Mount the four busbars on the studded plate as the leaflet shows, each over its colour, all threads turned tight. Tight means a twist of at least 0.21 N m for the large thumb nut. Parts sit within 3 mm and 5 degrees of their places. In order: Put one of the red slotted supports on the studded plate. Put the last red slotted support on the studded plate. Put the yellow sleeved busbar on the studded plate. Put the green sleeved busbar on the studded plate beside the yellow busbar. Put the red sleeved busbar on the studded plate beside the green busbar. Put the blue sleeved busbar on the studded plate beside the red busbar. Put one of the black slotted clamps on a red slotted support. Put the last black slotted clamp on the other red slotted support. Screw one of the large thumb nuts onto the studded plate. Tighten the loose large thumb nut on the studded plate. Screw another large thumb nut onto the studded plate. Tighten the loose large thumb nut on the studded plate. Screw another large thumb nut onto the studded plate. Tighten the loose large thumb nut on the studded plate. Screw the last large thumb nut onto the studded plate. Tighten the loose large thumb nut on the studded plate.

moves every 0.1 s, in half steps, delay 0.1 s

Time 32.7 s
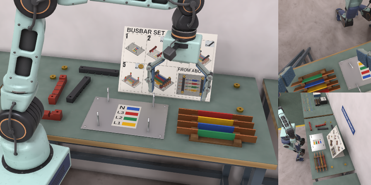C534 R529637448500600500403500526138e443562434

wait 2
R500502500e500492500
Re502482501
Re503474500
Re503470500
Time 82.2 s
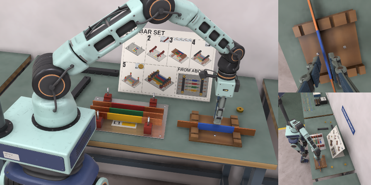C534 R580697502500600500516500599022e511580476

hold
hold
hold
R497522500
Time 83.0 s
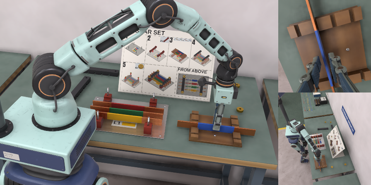C534 R580706502500600500516500599022e514584477

hold
hold
R500498500501500498478
hold
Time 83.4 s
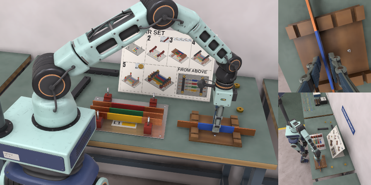C534 R580707502501600500516500599022e514584477

hold
hold
hold
hold
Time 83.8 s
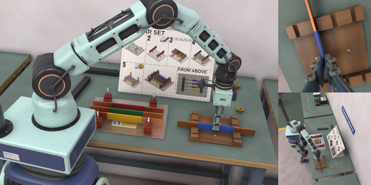C534 R580707502501600500516500599004e514584477

hold
hold
R500476500
R496454502
R478444511
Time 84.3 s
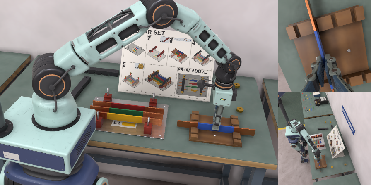C534 R580704502501600500516500599004e512581476

R452450523e464452502
R423462537e454446509
R400476545499500502500e449446518
R387490550
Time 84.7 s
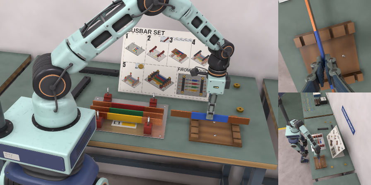C534 R567695508501600500516500599004e502570478

R387494550
R387498550
R390498550
R387498550
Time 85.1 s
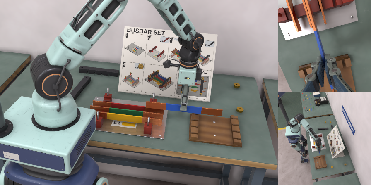C534 R542695519501600500516500599004e490561485

R388496548
R390496550e453478521
R390498550
R395500546
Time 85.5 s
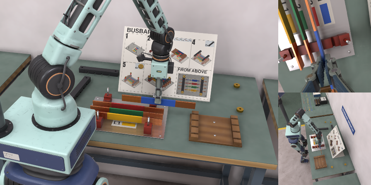C534 R518694530501600500516500599004e479556490

R404504543
R422510535
R438518525
R464524516
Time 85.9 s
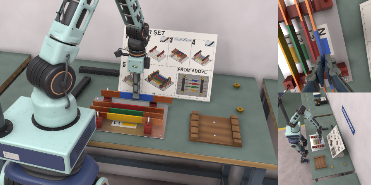C534 R499697539501600500516500599004e471555497

R483524507
R496516502
hold
R501500498
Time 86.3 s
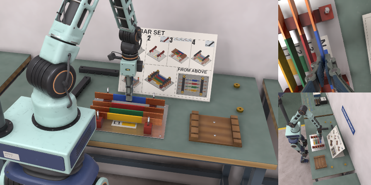C534 R495701540501600500516500599004e472557499

hold
hold
hold
R500498500
R497502500497500500500
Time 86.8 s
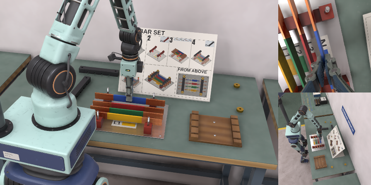C534 R495701540501600500516500599004e472557500

R497506500
R497508500
R500508500
R500508500
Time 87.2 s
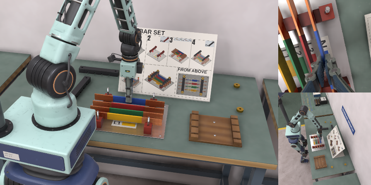C534 R495704540500600499516501599004e473559501

R500510500
R500510500
R500506500
hold
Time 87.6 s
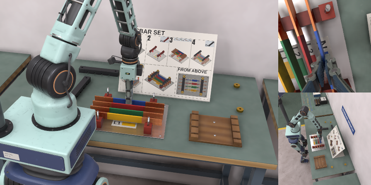C534 R495706540501600499516501599004e473560503

hold
R500502500500500500512
hold
hold
hold
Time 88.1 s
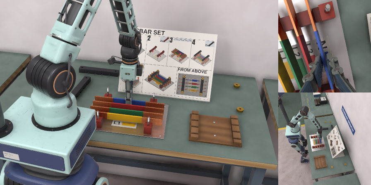C534 R495706540501600499516501599018e473560503

R498486499
R500460500
R490440508500500500526
R471440524e468472473
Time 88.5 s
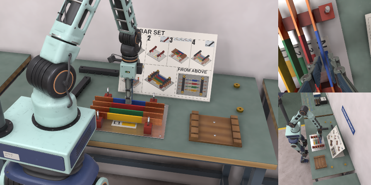C534 R495700540501600499516501599018e470556499

R448454547e466482493
R426468568e461494514
R411482579e460506533
R406494586e465514544
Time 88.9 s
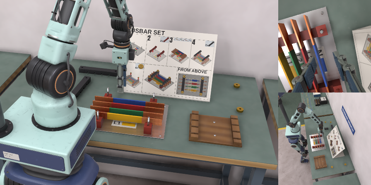C534 R482691552501600499516501599044e462554501

R416500592
R424502601
R435502611
R449502615502502501500
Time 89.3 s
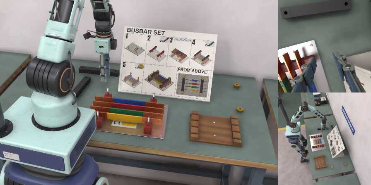C534 R464691572501600498516502599044e455561513

R461502622
R473504625
R483510618
R489520607
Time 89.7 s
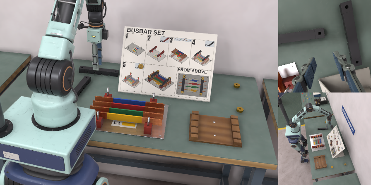C534 R456691599501600498517502599044e452576529

R493530580
R495540555
R499540533
R500530514
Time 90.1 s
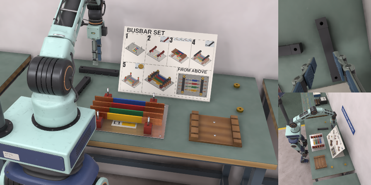C534 R455698614501600498517502599044e450590538

R500518503
R501508498
R502502501502500501500
hold
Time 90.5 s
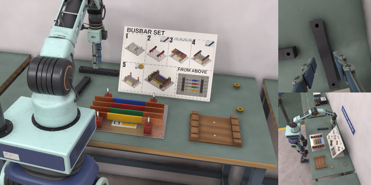C534 R454702615501600499517501599044e451592539

R500500500
R500510500
R502526501
R502536501e509522509
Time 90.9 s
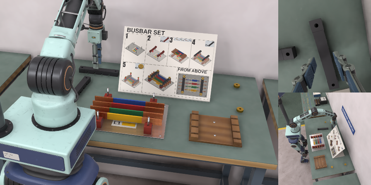C534 R455703616500600499517501599044e451593539

R502536501
R502522501
hold
hold
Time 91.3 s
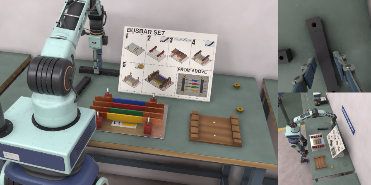C534 R455709616500600499517501599044e452596540

R500500500500500500472
R500500500
hold
hold
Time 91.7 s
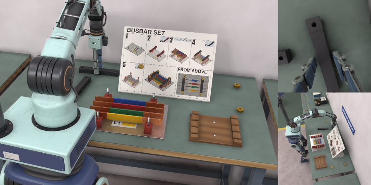C534 R455709616500600499517501599033e452596540

hold
hold
hold
hold
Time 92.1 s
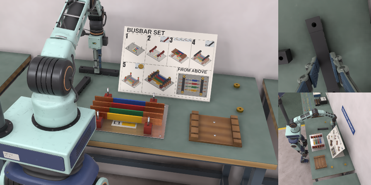C534 R455709616500600499517501599027e452596540

R498470499500498500500
R499440492500492500500
R495412469500484500500
R489410439500478500500
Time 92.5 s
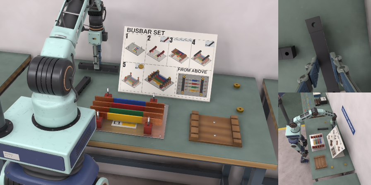C534 R454699613500600499511501599027e452588536

R484420411500472500500
R480444389498466499500
R478466377498462499500
R477480372497460500500e507426420
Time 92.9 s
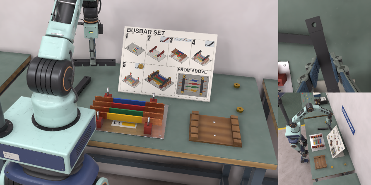C534 R450686591501600501486499599027e451565519

R480490369497458500500
R487496372497456500500
R499498370497454500500
R516498372497452500500
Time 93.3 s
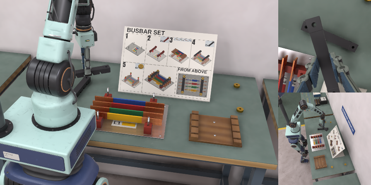C534 R448685563501600501455500589027e452552501

R540498379497452500500
R565498394497454500500
R588500410497454500500
R602500427498454499500
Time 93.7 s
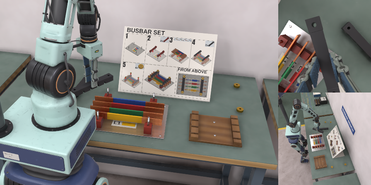C534 R461685539500600501426500568027e455546486

R615498444498456499500
R625498458500456497500
R629498466500460497500
R628500470500462497500e560514481
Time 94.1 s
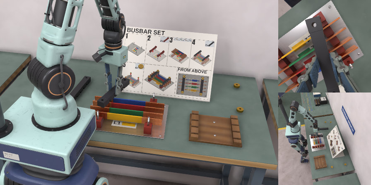C534 R486685528500600500409500541027e464546479

R623500474501468498500
R614500477501474498500
R594502481500480497500
R572506484500486497500
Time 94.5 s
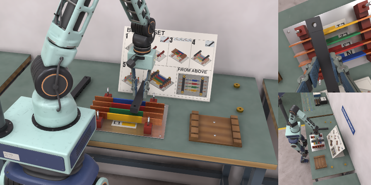C534 R510686523500600501402500522027e476550476

R548514490500492497500
R528518495500496500500
R511512498
R504504501
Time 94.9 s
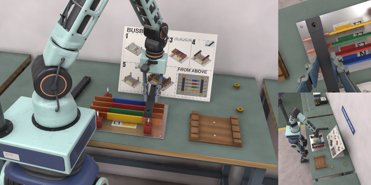C534 R517689521500600500402500517027e482553476

hold
hold
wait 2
R497502500498498499500
R497506500498496499500
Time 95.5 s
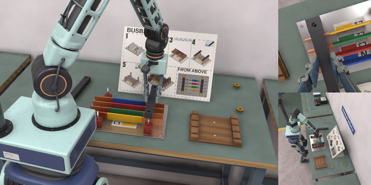C534 R517689521500600500402500517027e482553476

R499510502
R500510500
R500508500
R498508499
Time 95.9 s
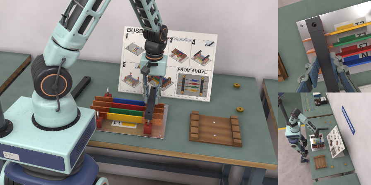C534 R517691522501600500401501516027e483554478

hold
R500502500
hold
hold
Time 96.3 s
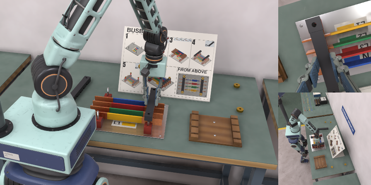C534 R517693522501600500401501516027e484554478

R500518500
R498538499
R500540500
R498526499
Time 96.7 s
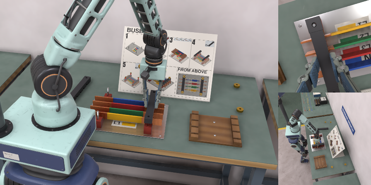C534 R517698521501600500401501516027e487557481

R498512499
hold
hold
R500498500
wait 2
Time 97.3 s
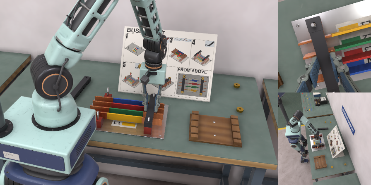C534 R517700521501600499401501516027e488558481

hold
R500500500500500500513
hold
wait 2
R499492502
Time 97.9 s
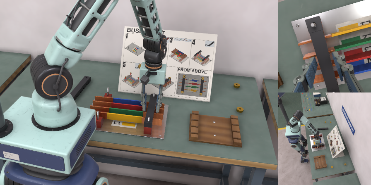C534 R517700521501600499401501516040e488558481

R496472502
R483458510
R457460526500502500500
R431472542500502500504
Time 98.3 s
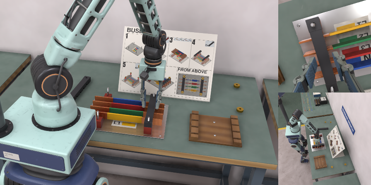C534 R515694523501600500401501516040e482554480

R407486557500504500500
R395494566500504500500
R391498568499504502500
R391500568499506502500
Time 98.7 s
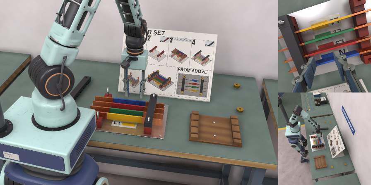C534 R494691536502600500402502519044e472552488

R390500567500506503500
R389500568502506501500
R391500568502506501500e469510544
R391502568500506503500
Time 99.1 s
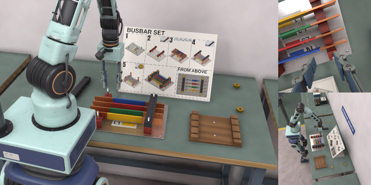C534 R470691551502600499403502523044e463553498

R391506568500506503500
R394510565500506500500
R404518557
R422528548502502501500
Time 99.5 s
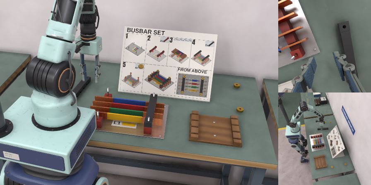C534 R447692565502600499404502528044e454558510

R446536535
R465538522502502501500
R483532510
R495522504
